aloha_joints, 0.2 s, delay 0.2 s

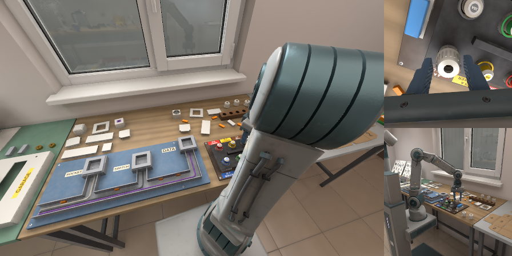R joints 62 2 19 123 1 54 -67, 325 -241 72, 3 1 -100, -39 92 0, 43. Torso joints 355. Base. Camera 1 125 550, 68 -22 -70, -31 -95 0
[1.077, 0.027, 0.329, 2.154, 0.019, 0.951, -1.164, 0.39, 0.355, 0.000, 0.000, 0.000]

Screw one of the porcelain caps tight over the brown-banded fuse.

[1.064, 0.037, 0.328, 2.143, -0.006, 0.967, -2.031, 0.39, 0.355, 0.000, 0.000, 0.000]
